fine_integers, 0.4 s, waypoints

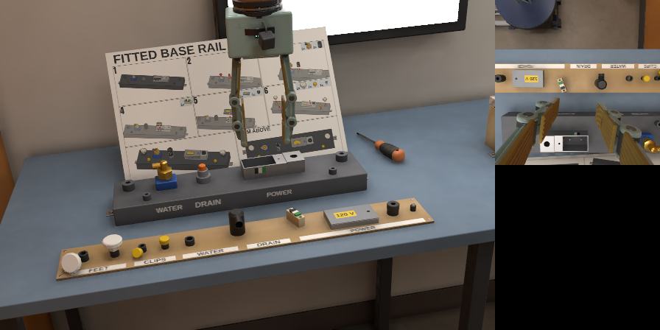R 417 -674 209, 0 0 -100, 99 -14 0, 70. Base. Camera 604 395 677, -12 -89 -45, -98 17 -6
41747,-67412,20892,-23681,-20637,-33,7024,0,0,0

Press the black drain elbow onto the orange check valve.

43863,-66529,20312,-23280,-21146,-20,4626,-18,-3,-1
